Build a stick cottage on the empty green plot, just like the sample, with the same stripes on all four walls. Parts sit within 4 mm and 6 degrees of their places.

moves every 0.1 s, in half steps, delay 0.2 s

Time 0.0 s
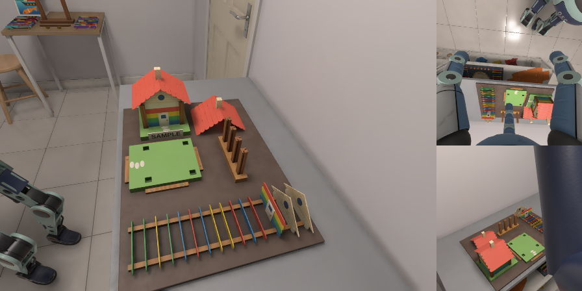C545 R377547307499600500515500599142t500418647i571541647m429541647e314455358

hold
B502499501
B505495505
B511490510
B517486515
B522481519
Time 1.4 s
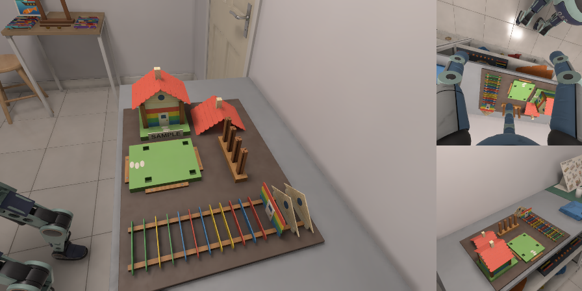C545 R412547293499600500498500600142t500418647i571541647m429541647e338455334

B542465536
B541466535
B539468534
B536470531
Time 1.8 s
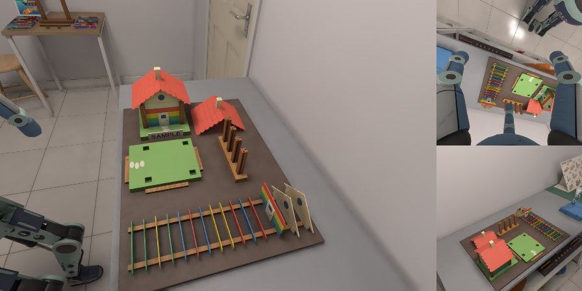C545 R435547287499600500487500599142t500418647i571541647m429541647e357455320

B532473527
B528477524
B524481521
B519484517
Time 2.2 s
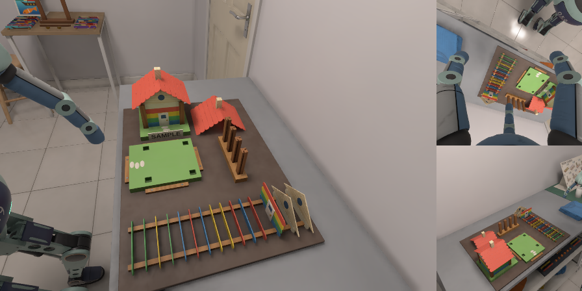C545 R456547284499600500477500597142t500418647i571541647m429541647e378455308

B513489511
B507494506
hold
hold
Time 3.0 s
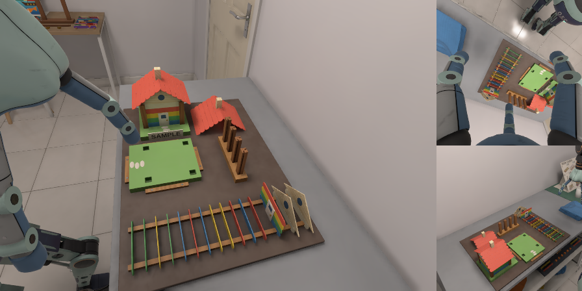C545 R464547284500600500473500596142t500418647i571541647m429541647e385455305

R530520555500512500500t500512500i490494500m510494500
R544528582500518500500t500511500i490495500m509495500
R556534599500524500500t500508499i491495499m509495499
R559538607502526500500t500506500i491495500m509495500
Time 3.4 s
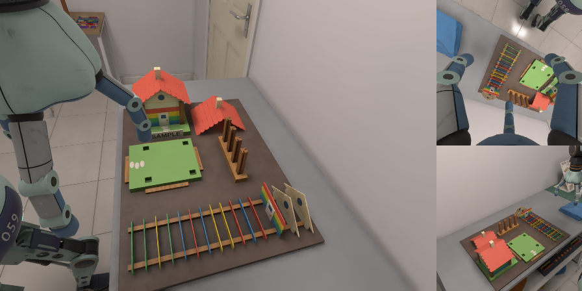C545 R468550292499600499479501598127t500428647i562536647m438536647e387455304

R559538609502526498500t500505500i491494500m509495500
R559538611502526498500t500506500i490494500m510494500
R559538609502526498500t500507500i490494500m510494500
R559540609502526498500t500508500i490495500m510494500
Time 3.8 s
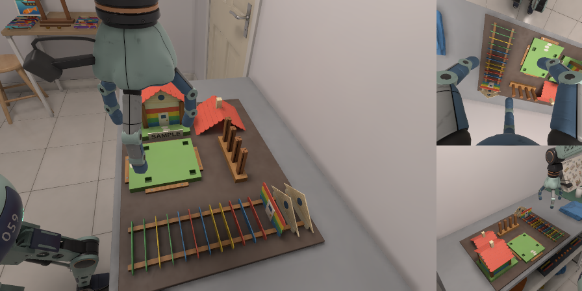C545 R481558315499600499498501600106t500436647i552530647m448530647e401458306

R559538609502524498500t500508500i490494500m510494500
R561538611502524498500t500508500i490494500m510494500
R561538609502526498500t500508500i490494500m511494500
R559540609502526498500t500508500i489494500m511494500
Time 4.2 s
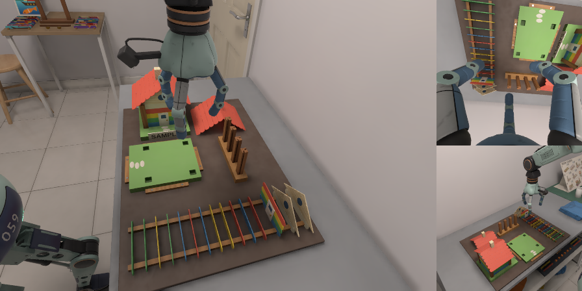C545 R494566339499600499517502599081t500446647i540523647m460523647e417465314

R559540609502526498500t500511500i489494500m511494500
R559540607504526498500t500512500i489494500m511494500
R557544605504524498500t500512500i495497500m505497500
R550562588502520498500t500512500i495497500m505497500
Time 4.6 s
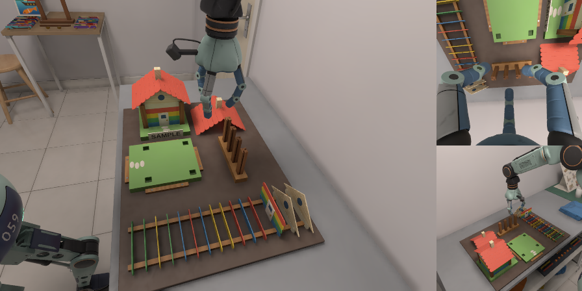C545 R508576365499600499538501592051t500459647i526515647m474515647e435483329

R537578564502516498500t500513500
R520572535t500503499i494497498m506496498
R509554512t500509496i485491493m515491493
R504530502t500504499i496497498m504498498
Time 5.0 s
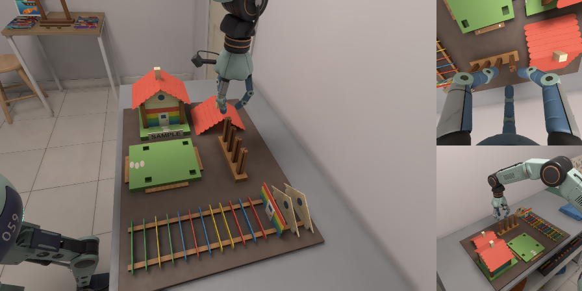C545 R516591380499600499548501588034t500473647i521512647m479512647e445499339

Rt500510498i492495497m508496497
Rt500499502i508505503m492505503
Ri508505503m492504503
Ri508505503
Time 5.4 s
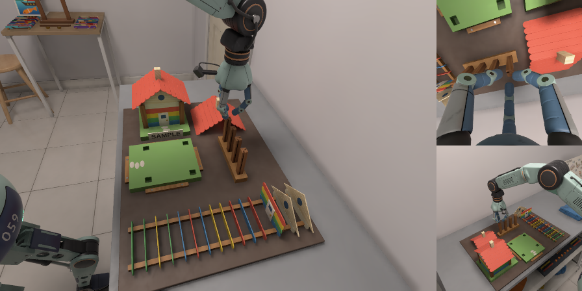C545 R516594380500600500548500588016t500480645i512507643m488507643e446501339

hold
hold
hold
R500518500498502500500
R500536500
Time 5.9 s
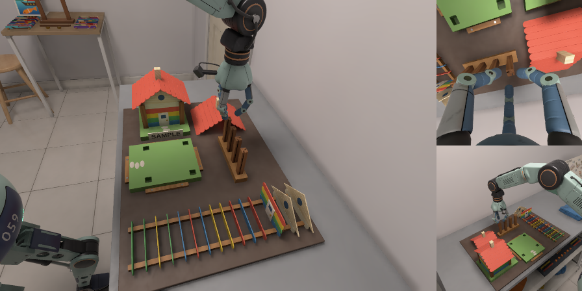C545 R516594380500600500548500588031t500476646i520512646m479512646e446500339

R500540502
R500534502
R500520500
R500506500
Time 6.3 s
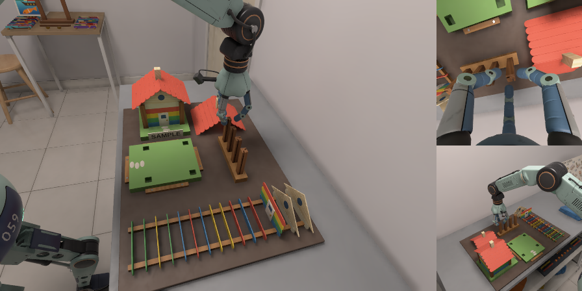C545 R516600380500600499549501587032t500476646i520512646m479512646e447503340

hold
hold
Rt500505500i496498500m504498500
hold
Rt500505500i496498500m504498500
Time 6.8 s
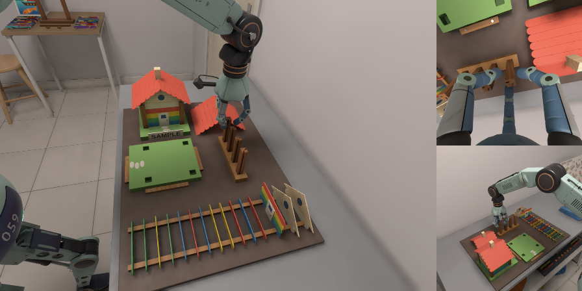C545 R516603380500600499549500587031t500476646i520512646m479512646e447504341

Rt500505500i496498500m504498500
Rt500505500i496498500m504498500
Rt500505500i496498500m504498500
Rt500505500i496497500m504498500
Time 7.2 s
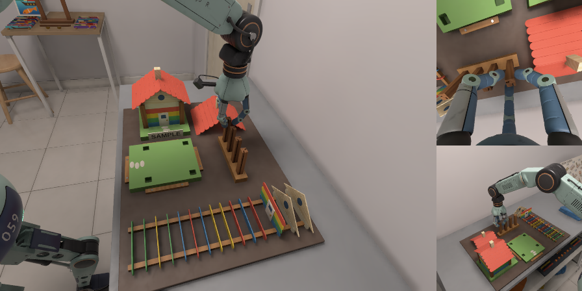C545 R516603380500600499549500587020t500483646i516509646m484509646e447504341

Rt500502498i497498498m503498498
Rt500502498i496497497m504497497
hold
R500492500t500503499i497498498m503498498
R500476500m503499499
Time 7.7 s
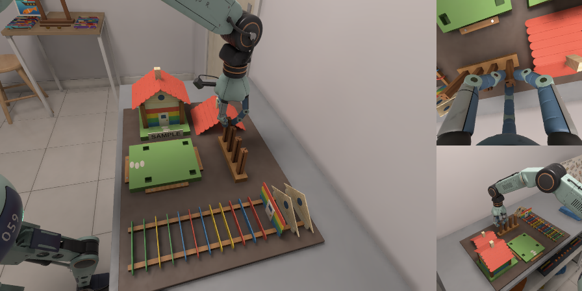C545 R516603380500600499549500587016t500484646i514508646m486508646e447504341

R494460498
R482452495502500502500
R457462488502500506500
R427482481504500508500
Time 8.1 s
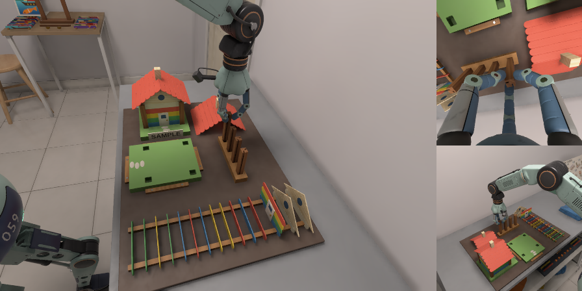C545 R514595380500600500549500587016t500485646i514508646m486508646e445499339

R409498474506500510500
R403500472505500512500
R403502472505500512500
R403502474505500512500
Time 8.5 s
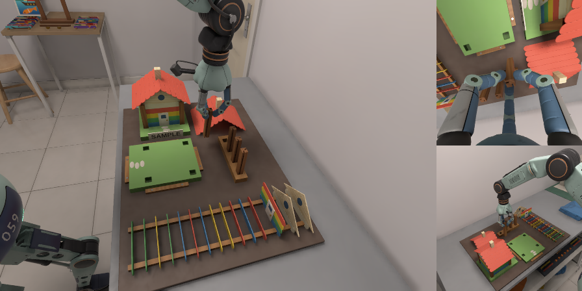C545 R499593376494600503549500587016t500485646i514508646m486509646e439489336

R403502474505500512500
R401502471505500512500
R405504472505500512500
R411504474505500512500
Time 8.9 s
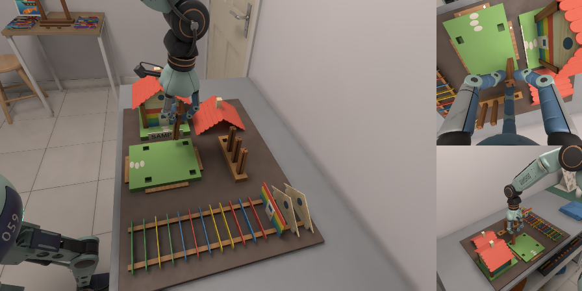C545 R477594370487599508549500587016t500485646i514508646m486509646e429478330

R431512481504500510500
R460526488502500506500
R484528495
Ri497498499m503497499
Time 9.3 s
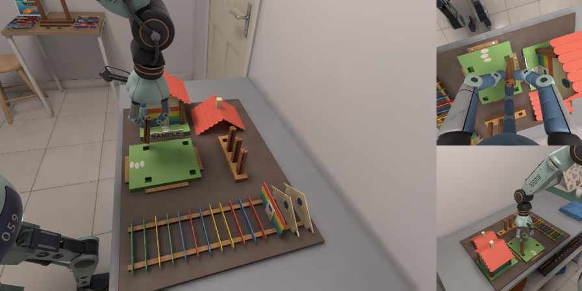C545 R460596365480597511549500587016t500485646i514508646m486509646e422471326

hold
hold
hold
R504502498
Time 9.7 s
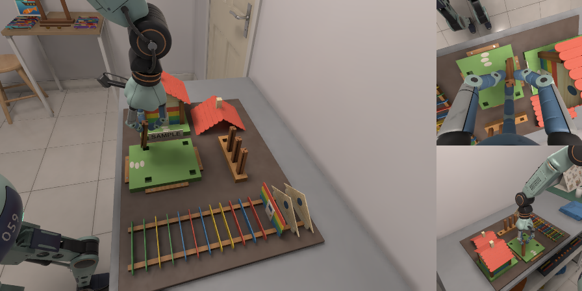C545 R459598365479597511549501587016t500485646i514509646m485508647e423472327

R506504496498500498500
R506504498
R504504498
R504504496
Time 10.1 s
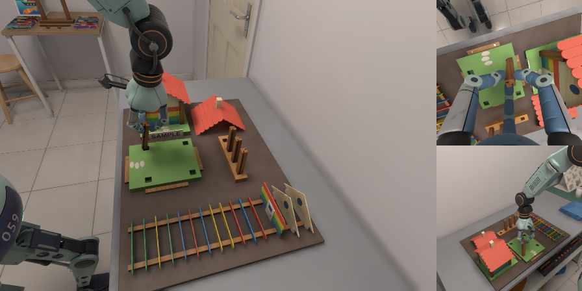C545 R460599364480597510549501587016t500485647i514509646m485508647e423472327

R506502496
R508500496
R506500496498500498500
R494500502492500490500
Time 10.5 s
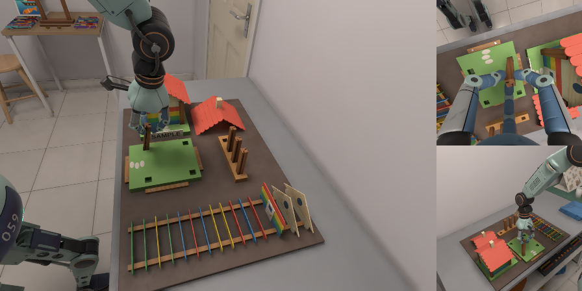C545 R461599363480597510549501587016t500485647i514509646m485508647e424473327

R482500509489500481500
R475500515487500475500
R475502513487500477500
R481502511491500484500
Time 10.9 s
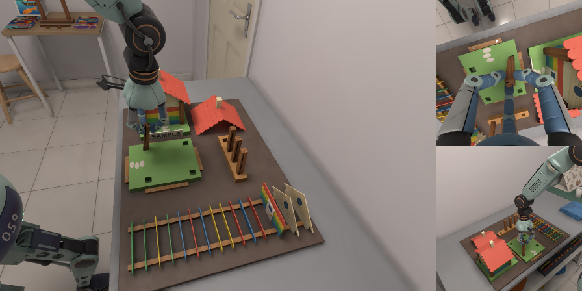C545 R459600364489599504549501587016t500485647i514508646m485508647e421471328

R488504507494500490500
R494504504496500494500
hold
hold
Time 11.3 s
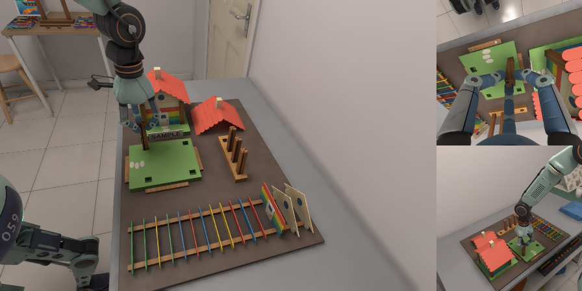C545 R456600366501600498549501587016t500485647i514508646m485508647e416469330

hold
R498508500
R496516502
R498514502
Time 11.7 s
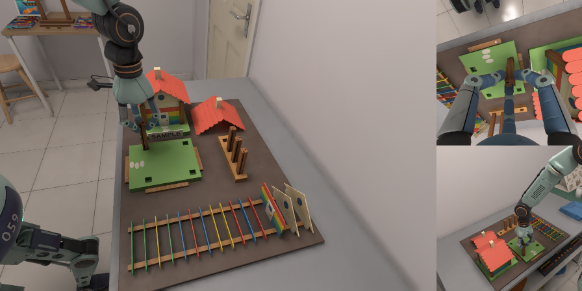C545 R456601366501600498549501587016t500485647i514508646m485508647e416469331

hold
R500500500
hold
Ri498498499m503499498
Rt500501500i499499500m501500500
Rt500499500i501501500m499501500
Rt500497500i503502500m497501500
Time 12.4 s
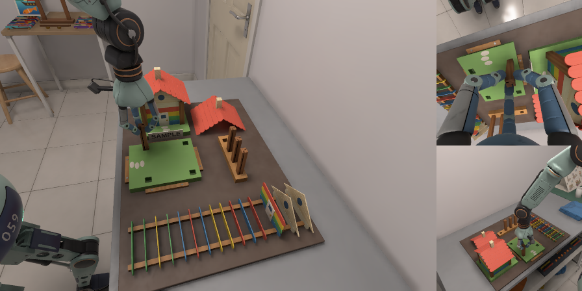C545 R455603367501600498549501587016t500485647i514509646m486508646e417470331

Rt500495500i505503500m495502500
Rt500492500i506503500m494503500
Rt500494500i504502500m496503500
Rt500497500
hold
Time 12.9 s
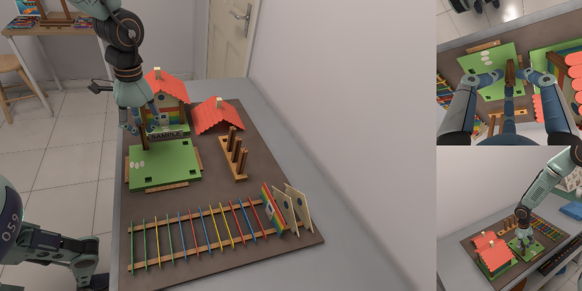C545 R455603367501600498549501587029t500478647i519512646m480511647e417470331

hold
R500476500
R506452500
R536448502
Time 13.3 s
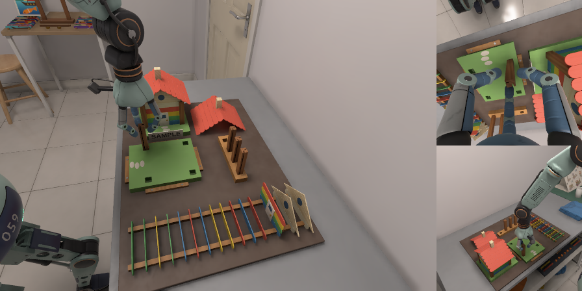C545 R455602367501600498549501587032t500476647i521512646m479512647e417470331

R572460503
R600478505
R612496505
R616502505502500500500
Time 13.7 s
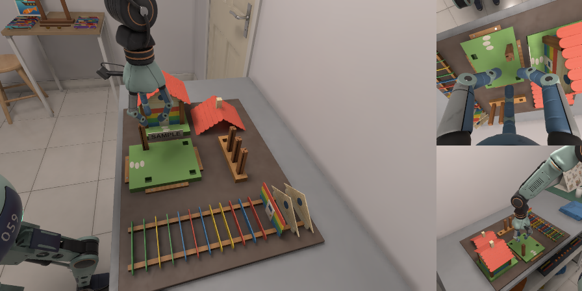C545 R469592367501600498549501587032t500476647i521512646m479512647e419470329

R618502505
R618502505
R616502505
R616502505500500500500
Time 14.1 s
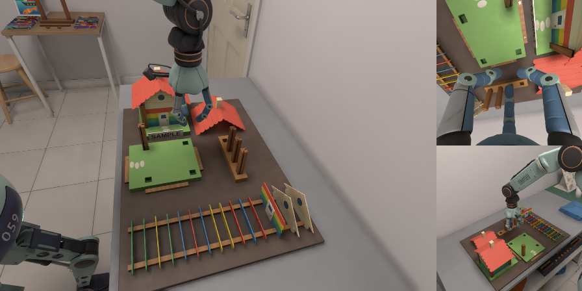C545 R492592368500600499549501587032t500476647i521512646m479512647e429478331

R608506505
R580524504502498498500
R544542502
R518546501
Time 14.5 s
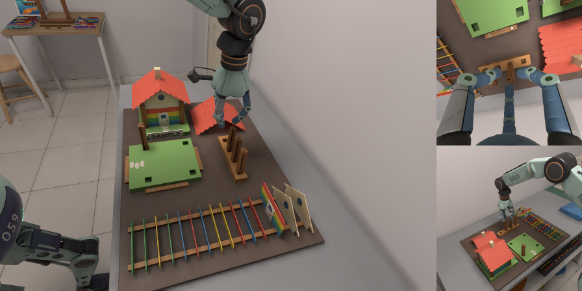C545 R516594369499600499549501587032t500476647i521512646m479512647e443494334

R506540500
R502522500
hold
R498500500
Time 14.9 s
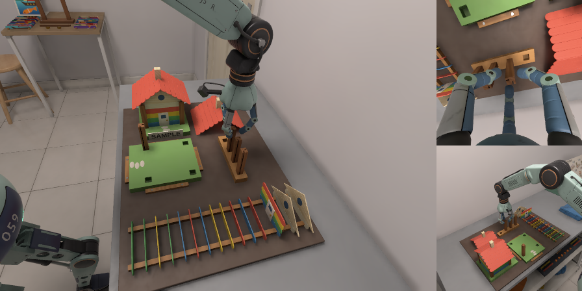C545 R519603370500600499549501587032t500476647i521512646m479512647e449502335

hold
hold
R498500502
hold
hold
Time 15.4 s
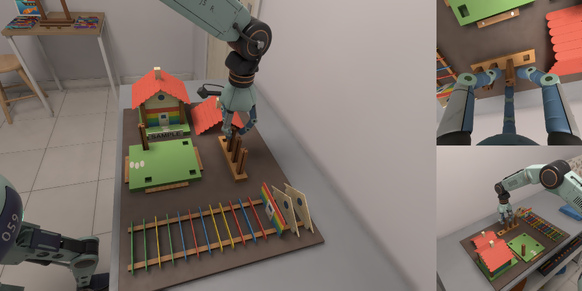C545 R519603370500600500549500587032t500476647i521512646m479512647e449502335

hold
Rt500505500i496497500m504498500
hold
Rt500505500m504498500
Rt500505500i496498500m504497500
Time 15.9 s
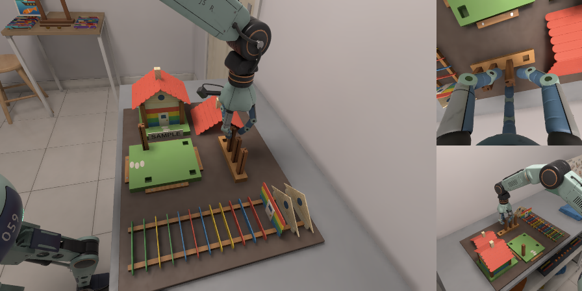C545 R519603370500600500549500587026t500480647i518510647m481511647e449502335

Rt500505500i496498500m504497500
Rt500505500i496498500m504497500
Rt500501500i496497500m505497500
Rt500503498i496498498m504498498
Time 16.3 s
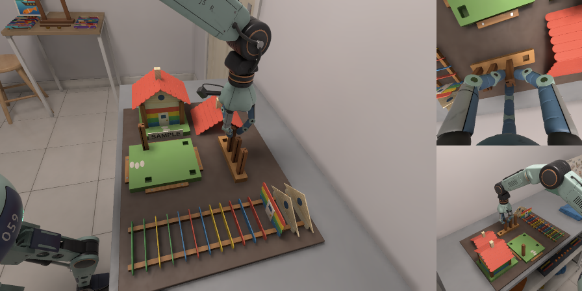C545 R519603370500600500549500587018t500484647i515509647m485509647e449502335

R500492500t500504498m504498497
R498474500i496498497
R494460498498496500500
R484454491498488502500
R473464485498478504500
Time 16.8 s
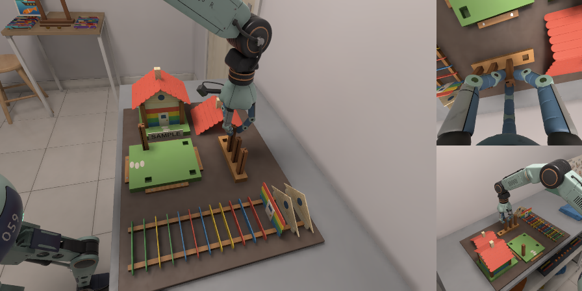C545 R519600370500600500549500587016t500485647i514508647m486508647e448501335

R463482480496468504500
R457496478494464504500
R457500478494462504500
R457502476496462506500
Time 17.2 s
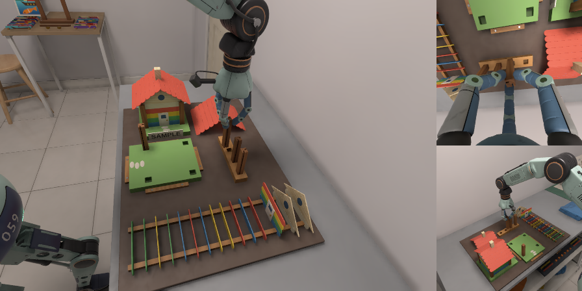C545 R512593366499600497531503595016t500485647i514508646m486508646e442491333

R455502476496462506500
R455500476496462506500
R457500478496462508500
R457500478496462508500
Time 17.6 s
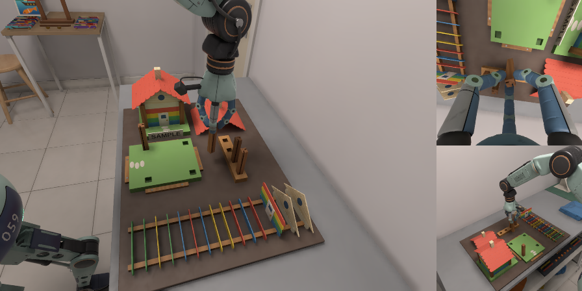C545 R504593361497600493506507600016t500485647i514508646m486508646e439487331

R457500478496464508500
R455502476496464508500
R457502476498464508500
R455500476498462508500
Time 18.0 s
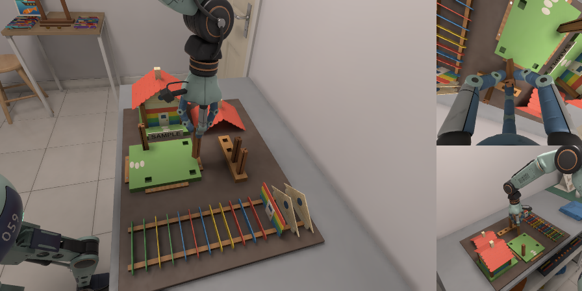C545 R493593356494599489474509596016t500485647i514508646m486508646e433480329

R455500476498462508500
R455500478498462510500
R457500478498462510500
R457500478498464510500
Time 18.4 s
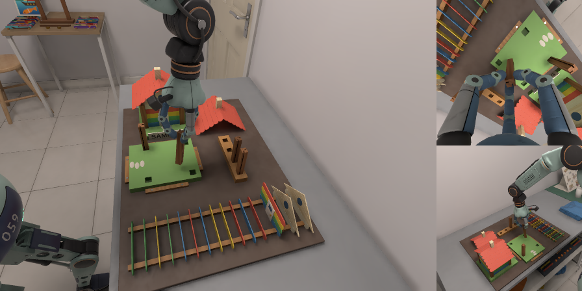C545 R484593351492599486450508586016t500485647i514508646m486508646e429477327

R457502476498464510500
R457502476498462510500
R457502478498464510500
R463512482500470510500m503497498
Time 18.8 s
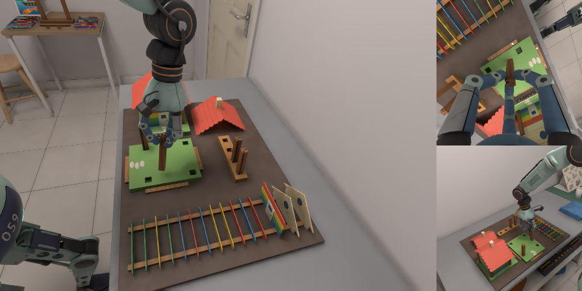C545 R474594346490598482427505568016t500485647i514508646m486508646e425473325

R475526487500480508500
R488526491500490504500
R496514498
hold
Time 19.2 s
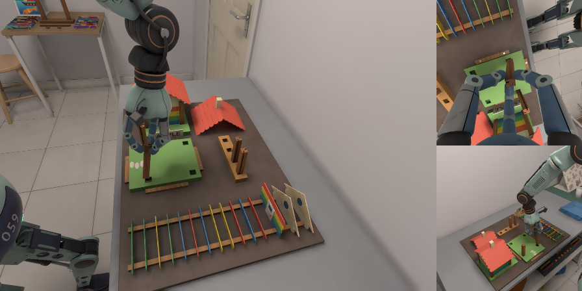C545 R466596342488597479414500550016t500485647i514508646m485508646e423472325

hold
hold
R504502504496496498500
R506504508494494496500
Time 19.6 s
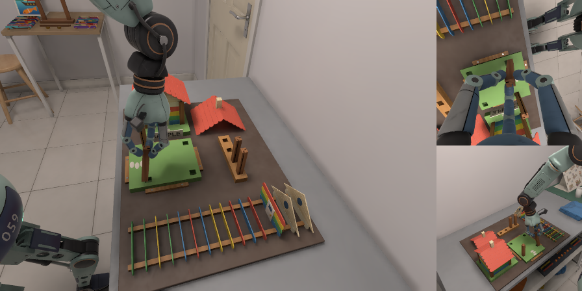C545 R466598341488597479413500549016t500485647i514508646m485508646e424472325

R504506508
R502504504498500500500t500504498i498497499m503498499
R502504504498500500500
R504502506
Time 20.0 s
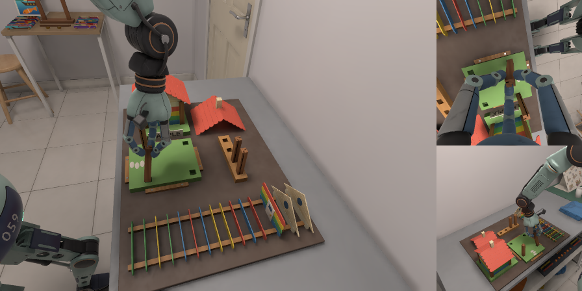C545 R467599343490596476412503547016t500485647i514508646m485508646e424473327

R506502508
R504500506502500498500
R496500494512500495500
R491498482521500489500
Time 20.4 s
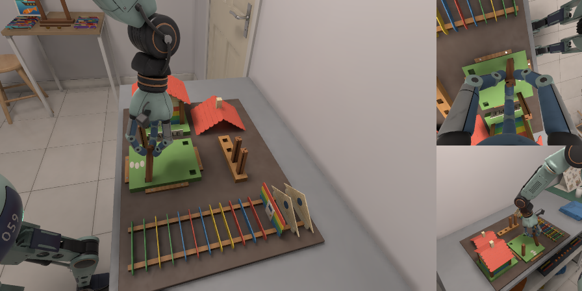C545 R468600344491596476412503547016t500485647i515508646m485508646e425474328

R487498475523500487500
R487500475523500487500
R489504481517500489500
R493504488510500492500
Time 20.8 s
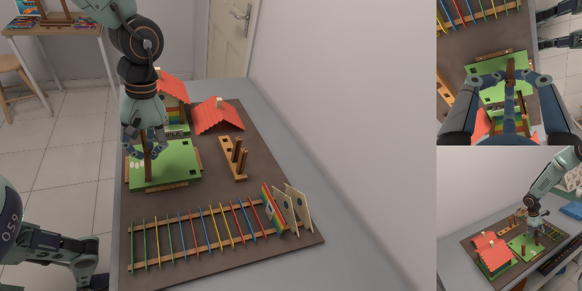C545 R466599341498599489412503547016t500485647i515508646m485508646e421469323

R496502494
hold
Ri496498498
hold
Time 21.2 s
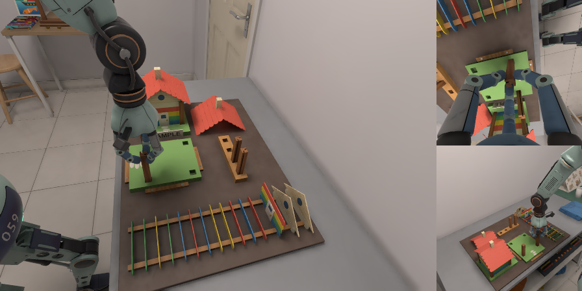C545 R465600338502600496412504547016t500485647i515508646m485508646e417467319

hold
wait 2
R498502500
hold
hold
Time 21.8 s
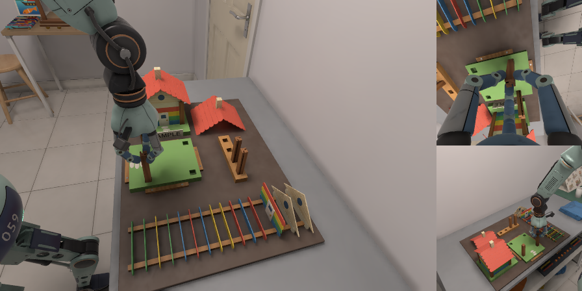C545 R465600338502600496412504547016t500485647i514508646m485508646e417467319

hold
R500510500
R498518498
hold
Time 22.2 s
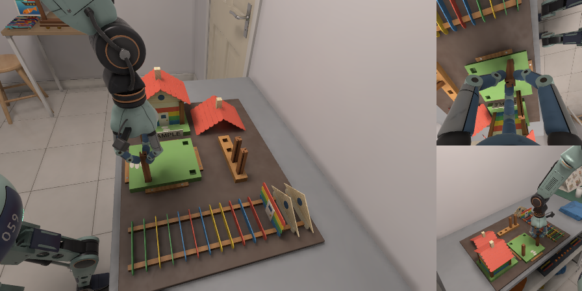C545 R464601338502600496412504547016t500485647i514508646m485508646e418467319

hold
hold
R500502500t500503499i498498499m502498499
Rt500501500i499499500m501499500
Rt500499500i501501500m499501500
